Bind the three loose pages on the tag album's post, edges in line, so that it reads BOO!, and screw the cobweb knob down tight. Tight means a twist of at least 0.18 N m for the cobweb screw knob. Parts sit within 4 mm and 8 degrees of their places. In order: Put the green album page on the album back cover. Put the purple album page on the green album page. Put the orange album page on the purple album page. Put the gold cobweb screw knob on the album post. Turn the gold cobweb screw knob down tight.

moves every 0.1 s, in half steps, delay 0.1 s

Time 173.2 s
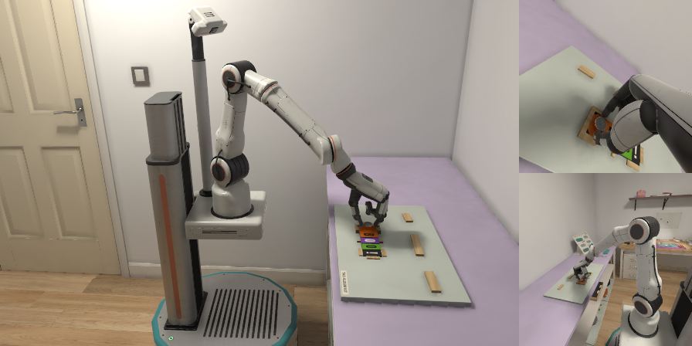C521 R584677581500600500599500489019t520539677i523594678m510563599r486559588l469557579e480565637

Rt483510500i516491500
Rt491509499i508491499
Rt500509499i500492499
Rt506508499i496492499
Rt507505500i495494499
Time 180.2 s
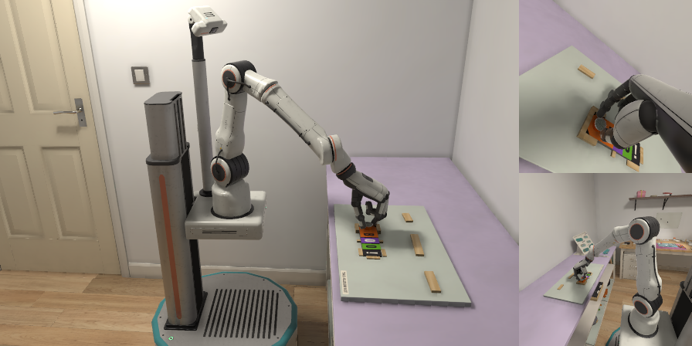C521 R584677581500600500599500489006t507548676i534586678m510563599r486559588l469557579e480565637

Rt511505499i493496499
Rt509506499i495495499
Rt504498500i497502500
Rt502496500i499505500
Rt500496500i502505500
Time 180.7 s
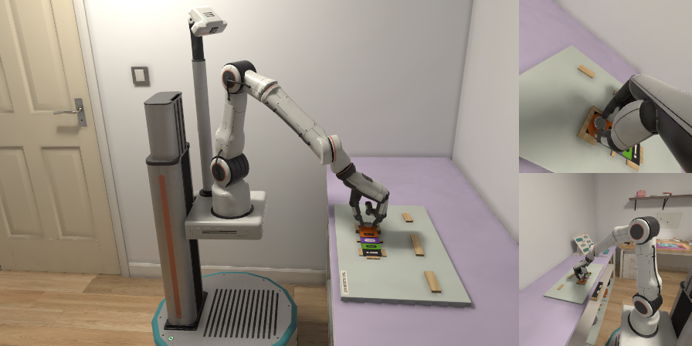C521 R584677581500600500599500489013t519543677i522589678m510563599r486559588l469557579e480565637

Rt493499500i508503500
Rt485504500i514497500
Rt482508500i517492500
Rt487510499i513490499
Rt495509499i505492499
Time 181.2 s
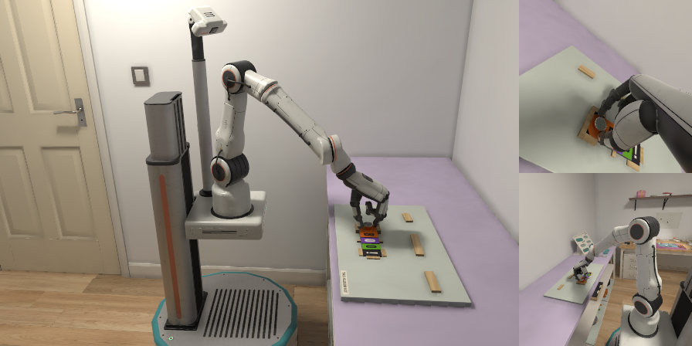C521 R584677581500600500599500489014t506542677i536591678m510563599r486559588l469557579e480565637

Rt503508499i498492499
Rt506508500i495493499
Rt506504500
Rt506502500i496496499
Rt507501500i495497499
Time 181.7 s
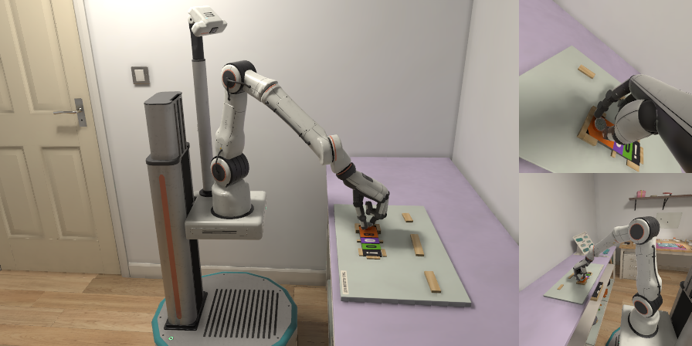C521 R584677581500600500599500489000t503552677i540582678m510563599r486559588l469557579e480565637

Rt509500499i494498498
Rt510500499i492499498
Rt512501499i492498498
Rt512502499i491497498
Rt512504499i492496499
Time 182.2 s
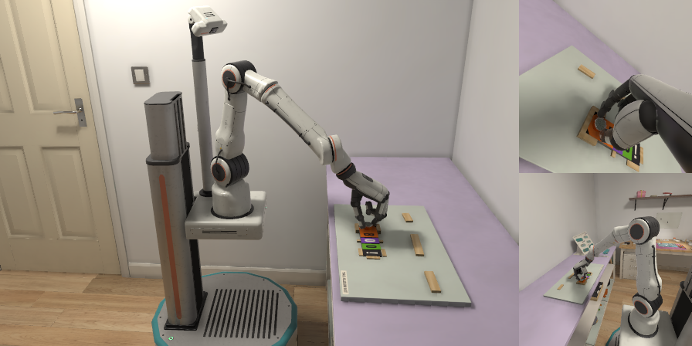C521 R584677581500600500599500489009t510546676i531588678m510563599r486559588l469557579e480565637

Rt510505499i494495499
Rt506499500i497501500
Rt503497500i499504500
Rt501496500i500505500
Rt496498500i505504500
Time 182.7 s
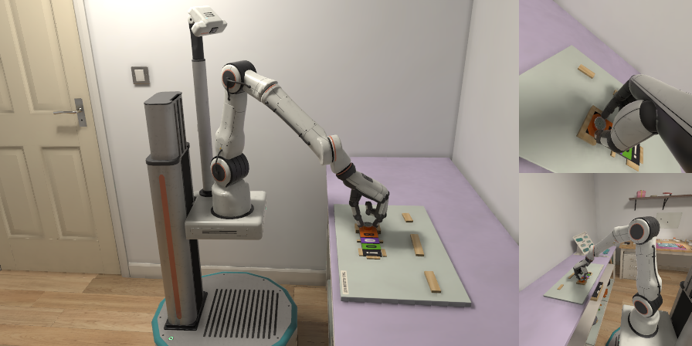C521 R584677581500600500599500489015t520541677i522591678m510563599r486559588l469557579e480565637

Rt488502500i512499500
Rt482507500i517494500
Rt483510499i515491499
Rt492509499i508491499
Rt500508499i500492499
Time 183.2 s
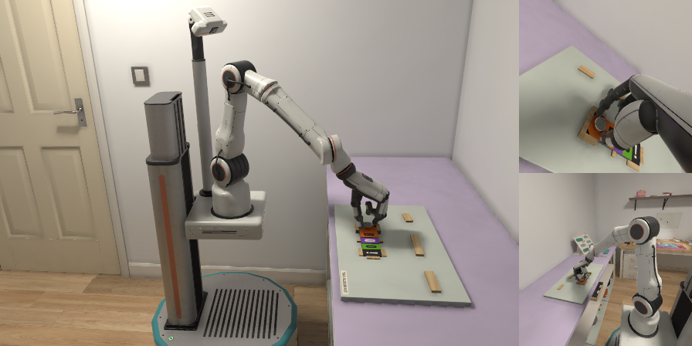C521 R584677581500600500599500489010t503544677i540588678m510563599r486559588l469557579e480565637

Rt506508500i496492499
Rt506505500i495494499
Rt506503500i496496499
Rt506502500i495497499
Rt508501500i495498499
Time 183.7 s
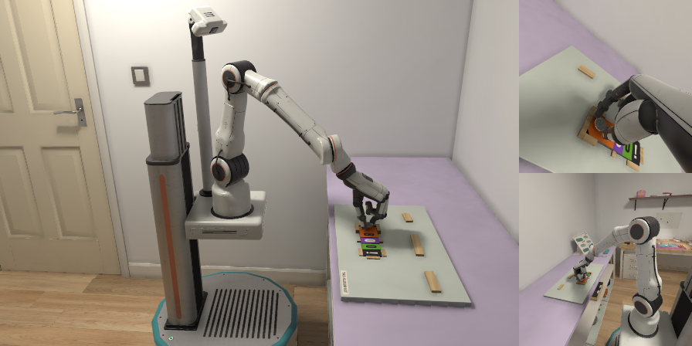C521 R584677581500600500599500489000t504552676i539582678m510563599r486559588l469557579e480565637

Rt510500499i493499498
Rt511500499i492499498
Rt512501499i491498498
Rt512503499i492497499
Rt511504499i493496499
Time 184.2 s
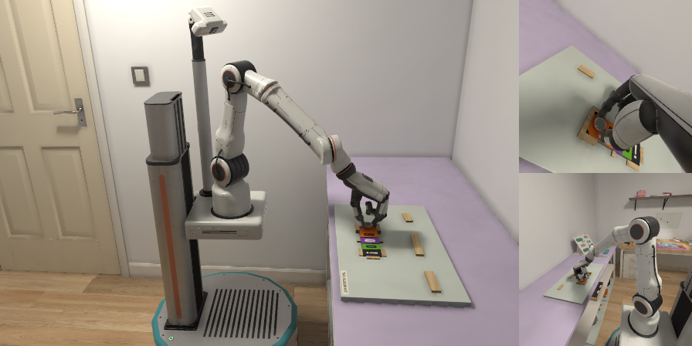C521 R584677581500600500599500489009t511546676i531588678m510563599r486559588l469557579e480565637

R498500501t507499500i495501500
Rt505498500i498503500
Rt503496500i500505500
Rt499497500i503504500
Rt491500500i509501500
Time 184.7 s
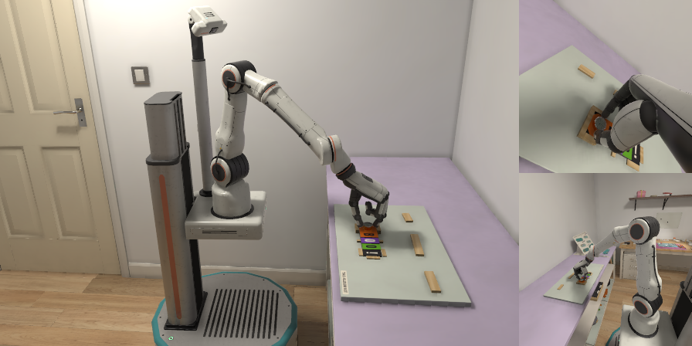C521 R584677581500600500599500489016t521540677i522592678m510563599r486559588l469557579e480565637

Rt483505500i515496500
Rt482509500i517491500
Rt488510499i511491499
Rt497509499i503492499
Rt504508499i497492499
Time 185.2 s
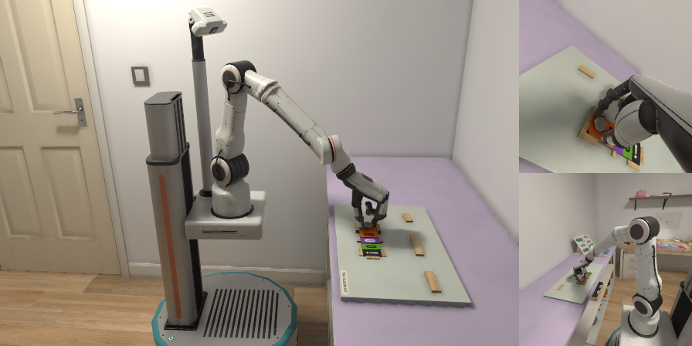C521 R584677581500600500599500489008t502546677i542586678m510563599r486559588l469557579e480565637

Rt506507500i495492499
Rt506504500i496495499
Rt506502500i496496499
Rt507501500i495498499
Rt509500499i493498498
